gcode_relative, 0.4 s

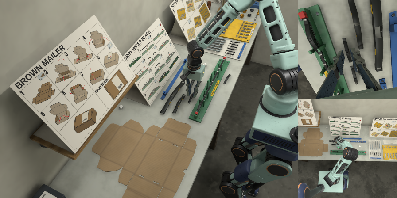R 429 -47 893, 0 1 -100, 100 -1 0, 21. Base. Camera 122 910 1926, 35 -58 -73, -89 -45 -7

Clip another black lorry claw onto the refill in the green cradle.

G91 G1 X0.2 Y0.5 Z-11.3 A0.0 B0.1 C-0.1 S21.3
